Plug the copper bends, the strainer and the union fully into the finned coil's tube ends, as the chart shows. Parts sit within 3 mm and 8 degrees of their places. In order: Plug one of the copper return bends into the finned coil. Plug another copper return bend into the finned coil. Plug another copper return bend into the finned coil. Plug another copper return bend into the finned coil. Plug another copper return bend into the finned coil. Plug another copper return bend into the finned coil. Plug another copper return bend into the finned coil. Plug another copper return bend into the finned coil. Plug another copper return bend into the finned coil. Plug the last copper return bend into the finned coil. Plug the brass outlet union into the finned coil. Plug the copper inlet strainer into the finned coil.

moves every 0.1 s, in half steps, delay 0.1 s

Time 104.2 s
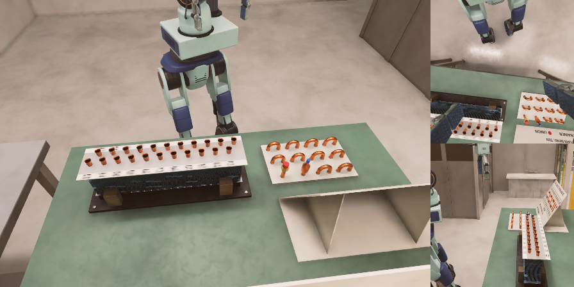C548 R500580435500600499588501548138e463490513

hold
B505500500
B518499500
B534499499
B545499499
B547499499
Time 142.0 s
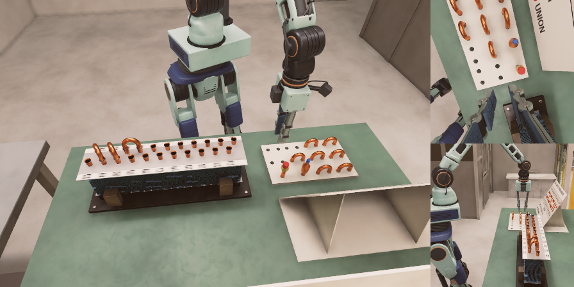C548 R549644384499600500511500401027e522514440

R575562513e546546481
R564560511
R541550506
R522534502
R507516502
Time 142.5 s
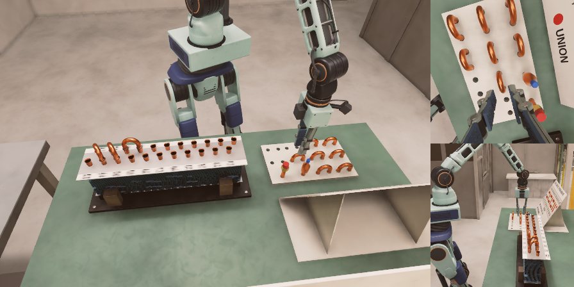C548 R565658387499600500511500401027e532524437

hold
hold
hold
R500506500
R501514502
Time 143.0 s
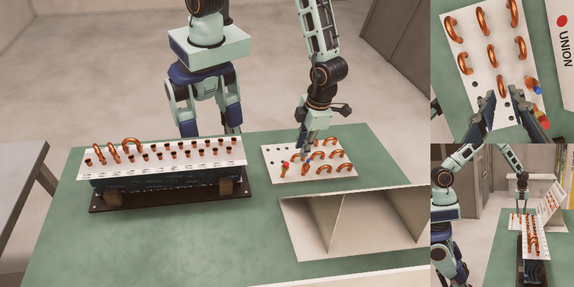C548 R566661387500600500511500401027e533525436

R501520502
R501522502
R501520502
R500518500500500500483
R500512500
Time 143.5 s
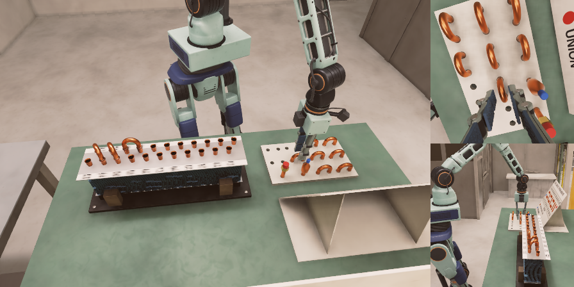C548 R566666388500600500511500401027e535529434

R500506500
hold
hold
hold
hold
R500490500
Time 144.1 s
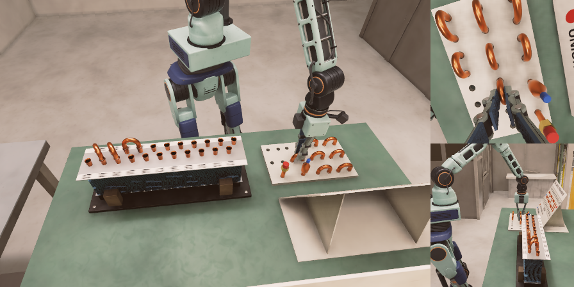C548 R566667387500600500511500401012e535529434

R498476501
R495456498
R488442496
R465428492
R442422487
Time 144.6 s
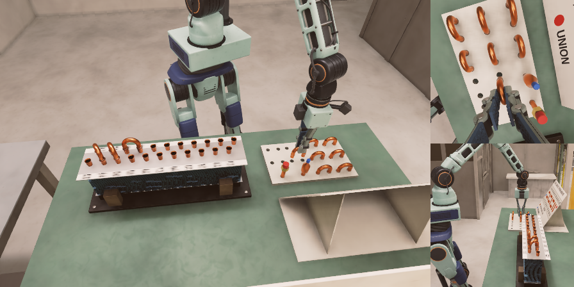C548 R564656387500600500511500401012e532523437

R429422481
R425424481
R425424481
R425424481
R425424481
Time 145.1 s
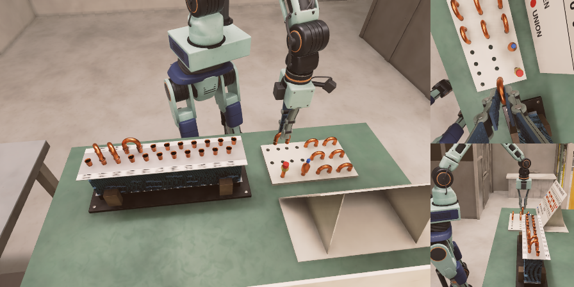C548 R544635382500600500511499401012e517509443

R423426482
R420432480e449474519
R416440480
R408458476
R401474475
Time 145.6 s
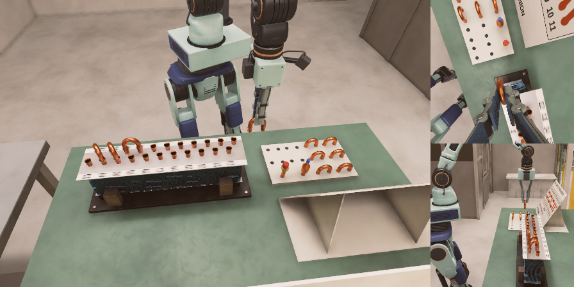C548 R521616377500600500511500401012e504501450

R396484472
R396488472500500500500
R394488473
R395486475
R395486475
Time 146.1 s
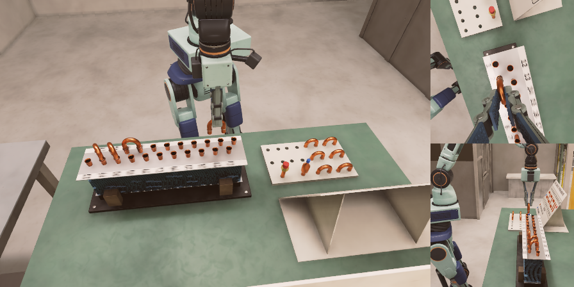C548 R493612370500600500511500401012e494501448

R395488475
R394488473
R394486473
R397486474
R397490474
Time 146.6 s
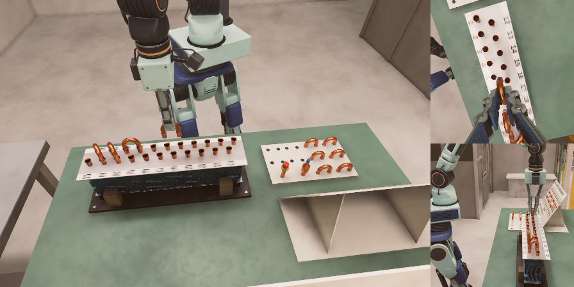C548 R463608363500600500511500401012e485504442

R406498477
R422510480
R450532486
R474552493
R490552497498500501500
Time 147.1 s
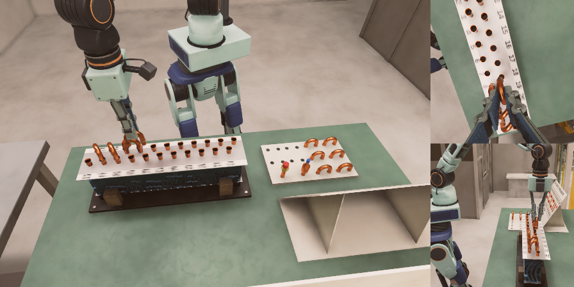C548 R443612358500600501511501401012e476510434

R498538501
R501518502
R500506500
hold
hold
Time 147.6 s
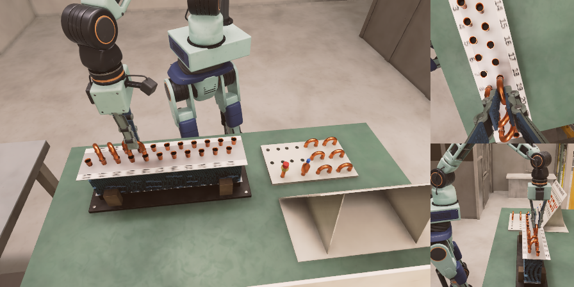C548 R442619358500600500511500401012e475513431

R500500500500500500494
R500504500500500500494
R500508500500500500494
R500510500
R500512500
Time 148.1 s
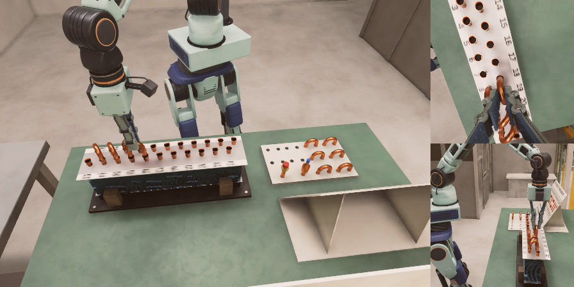C548 R442620358500600500511500401011e475513431

R500512500
R500510500
R500510500
R500510500
R500510500
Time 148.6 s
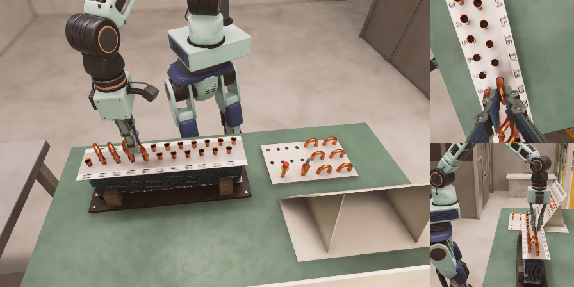C548 R442623358500600500511500401011e475514430

R500510500
R500510500
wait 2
R500504500
R500500500500500500514
R500500500500500500509
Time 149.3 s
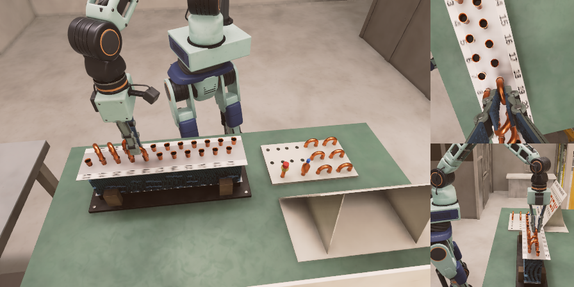C548 R442624358500600500511500401011e475514429

hold
hold
R500496500
R500484500
R500470500
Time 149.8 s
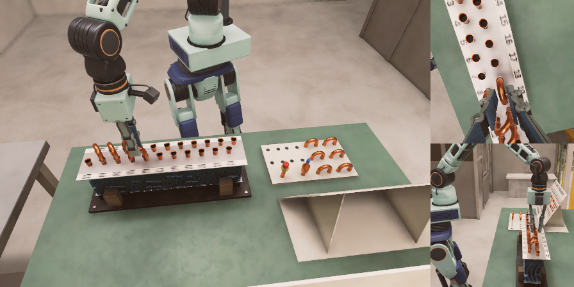C548 R442624358500600500511500401021e475514429

R510458503
R522454507500500500506
R546470515
R568494524502500499500
R588510529e530476529
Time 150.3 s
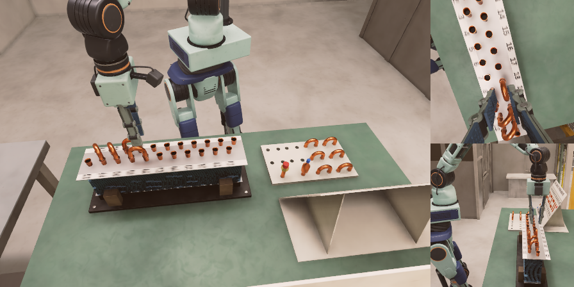C548 R447615360500600499511499401027e478509435

R597514532e531476531
R603516536
R602518535
R602518535
R600516533
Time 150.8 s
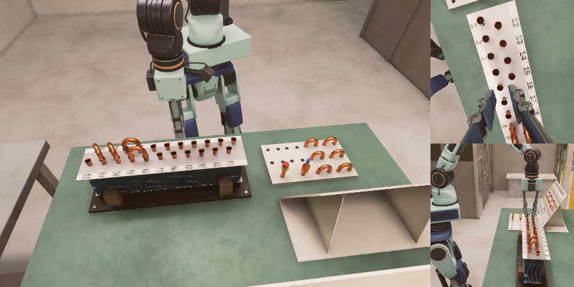C548 R474618368500600500511500401027e488503443

R601516535
R602516535
R601516535
R602518535
R601516535
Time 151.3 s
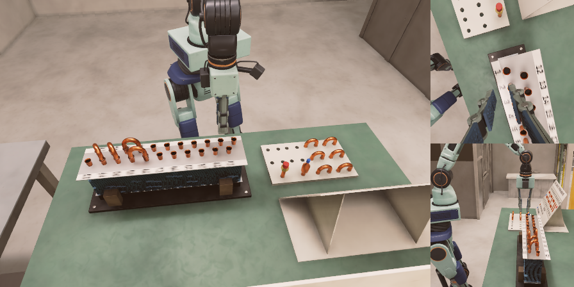C548 R505623379500600500511500401027e499501449

R601518535
R600524533
R597532532
R593540532
R592546530500500500500
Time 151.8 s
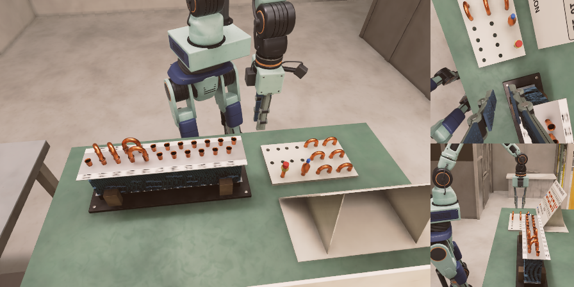C548 R530629387500600500511500401027e508502450

R592550530
R592550530
R591548532e551530488
R590548531e552534489
R592548530
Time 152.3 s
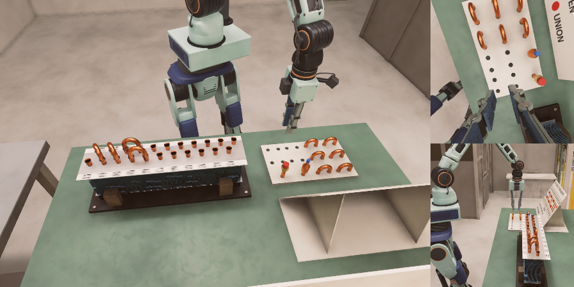C548 R558644396500600500511500401027e526512447

R592548530
R583548527
R570548523
R546542515
R524532508
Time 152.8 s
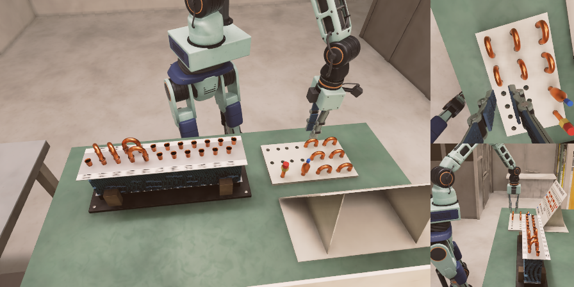C548 R579656403499600500511500401027e539521447

R510516503
hold
R500498500500500500500
hold
hold
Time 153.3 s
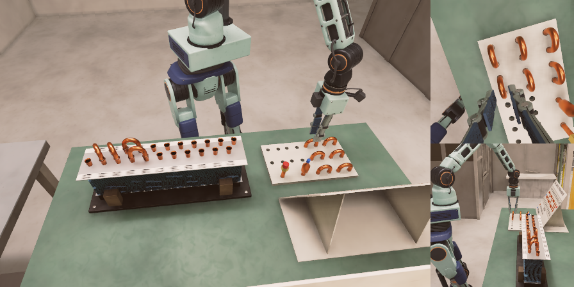C548 R582661404500600500511500401027e542524446

R498506501
R498514501
R498520501
R499522498
R500522500
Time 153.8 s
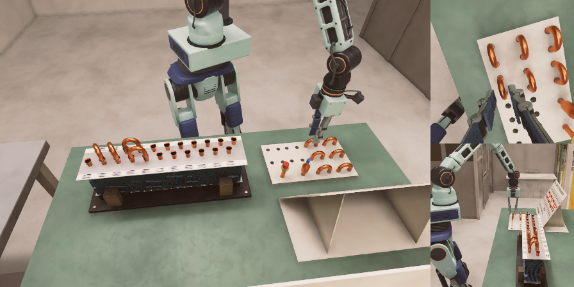C548 R582664404500600500511500401027e543527445

R500518500500500500483
R500510500
R500506500
hold
hold
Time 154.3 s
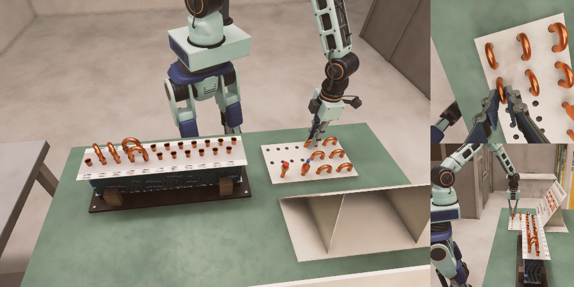C548 R582667404500600500511500401012e544528444

hold
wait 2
R500490500
R498476501
R493456498
R483442494
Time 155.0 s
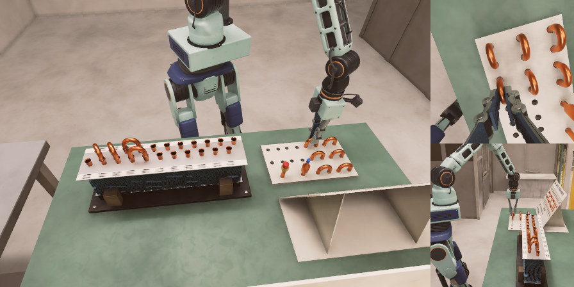C548 R582665404500600500511500401012e543527445

R458434486
R433432480500504500500
R420434474500510500500e435448503
R415438472502516499500e436454505
R413440473503522501500e443460513
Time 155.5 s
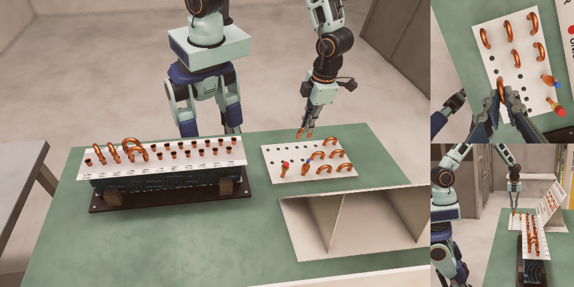C548 R566645399500600499506499400012e527511449

R413438473501526502500
R413438473501528502500
R415438472501528502500
R412438471501528502500
R412438471501528502500
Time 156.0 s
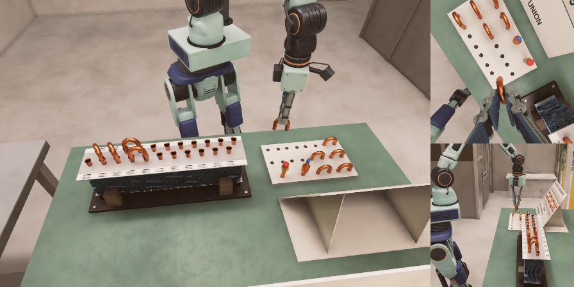C548 R544630392500600500483500401012e515503453

R410444469501528502500
R407450468500528500500
R403464468500528500500
R398476467501528502500
R398484465501528502500
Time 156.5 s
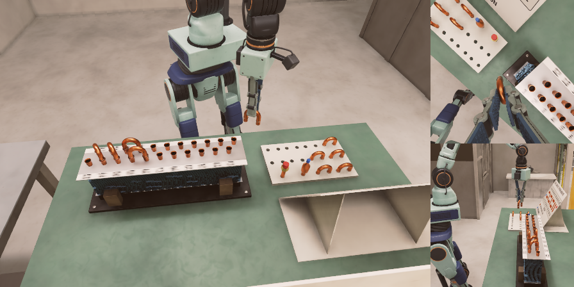C548 R518616384501600500458500409012e504498457

R396486466501528502500
R395486464500528500500
R396486466500528500500
R396486466501528502500
R395486464499528503500
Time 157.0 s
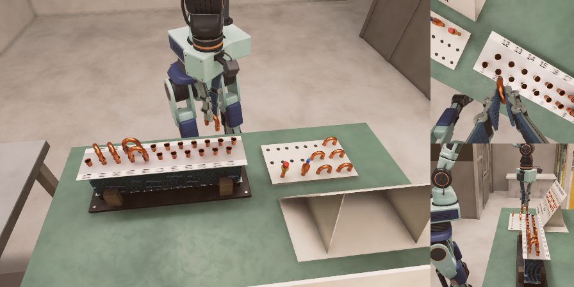C548 R489611375501600500435501424012e498499451

R395486464498524501500
R396486466500522500500
R408494470500514500500
R423504475499508503500e469518467
R449528483
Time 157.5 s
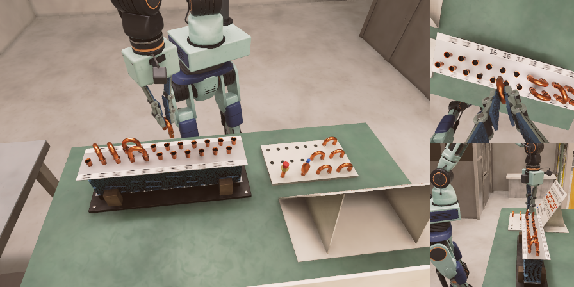C548 R459608365501600501420501440012e489506439

R471548491
R490550495
R497538499
R501522502
hold
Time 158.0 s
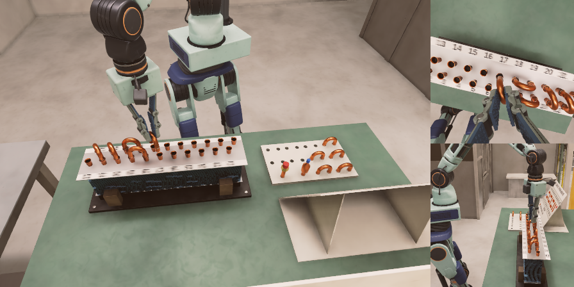C548 R453618363500600500419500441012e487509434

hold
hold
R499500498500500500494
R501504497500500500494
R501506497500500500494
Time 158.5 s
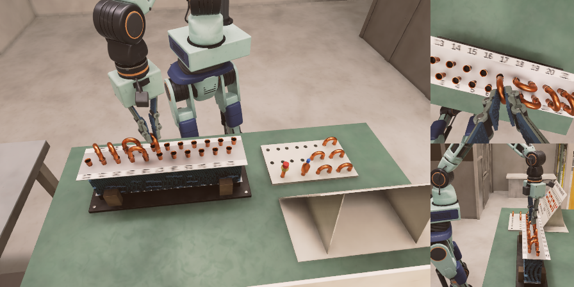C548 R453619363500600500419500441012e488509434

R502508499
R500510500
R500512500
R500510500
R500510500
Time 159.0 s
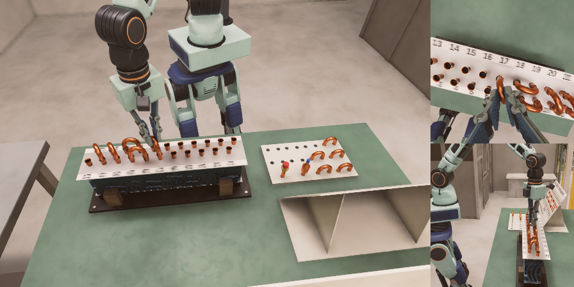C548 R453622363500600500419500441011e488510433

R500512500
R500512500
R500510500
R500506500
hold
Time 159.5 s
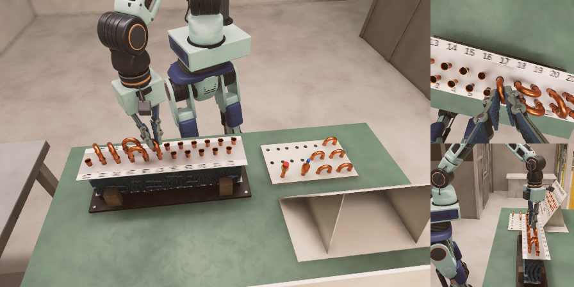C548 R453624363500600500419500441011e488511432

hold
R500502500
R500500500500500500514
R500500500500500500509
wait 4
R500498500
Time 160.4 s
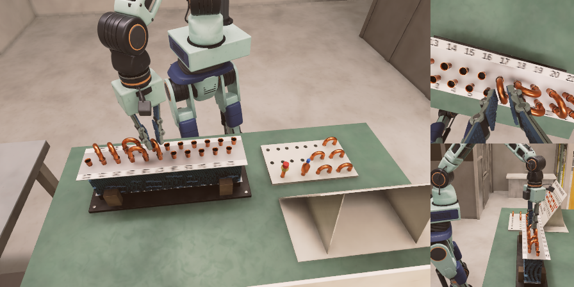C548 R453624363500600500419500441021e488511432

R500486500
R502470499
R509458501
R520456503500500500506
R544472509500498500500
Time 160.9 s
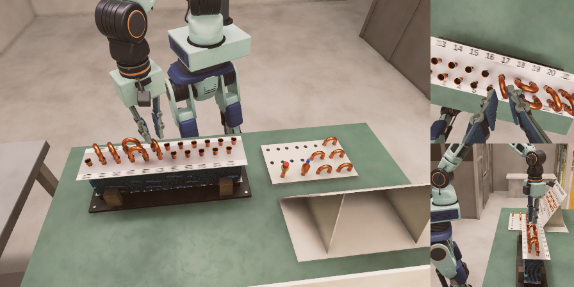C548 R455617363500600500419500441021e488509434

R569494515500494500500
R588510519502486499500
R599516519502480499500
R604520521500476500500
R604518521500474500500
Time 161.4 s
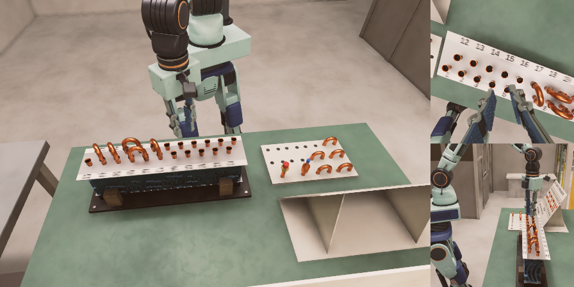C548 R477617367500600500427500432027e495505441

R602518522500474500500
R602520522499474498500
R604518521501472497500
R602518522502472499500
R604520521500472500500
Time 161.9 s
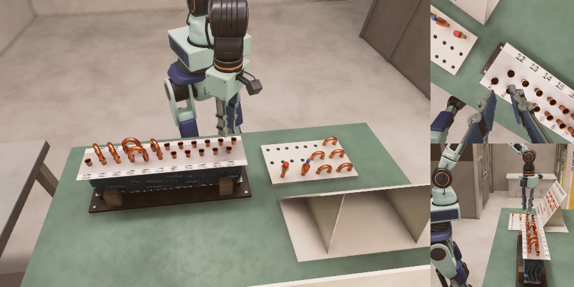C548 R508623374500600500450500414027e506503446

R604520521500474500500
R601526520499472498500
R597534520499472498500
R595542520500474500500
R594546518500474500500
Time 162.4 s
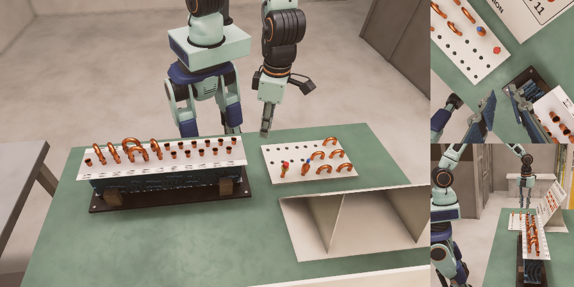C548 R536632380499600500474500404027e517507446

R592548519499472498500e535530480
R592550519499472498500
R592550519499474498500
R592548519499474498500
R592548519499476498500
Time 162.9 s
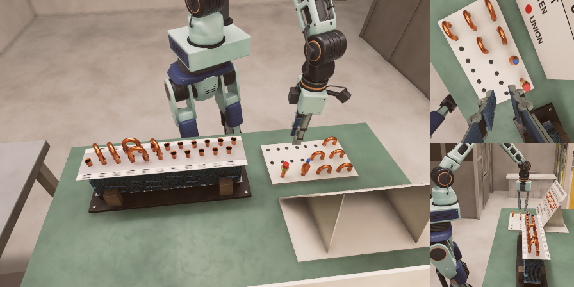C548 R562645385499600500499500400027e529517442

R590550518499480498500
R585550516500486500500
R571548514500492500500
R546540509499496498500
R523530504
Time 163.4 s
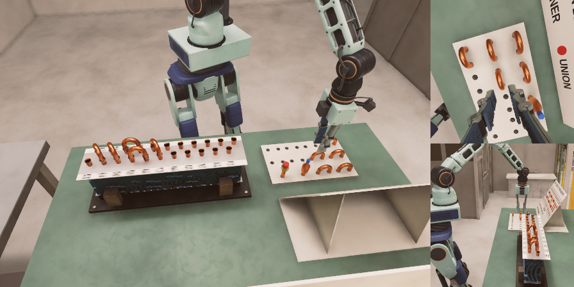C548 R582659389499600500511501401027e542530440

R509516501
hold
hold
hold
hold
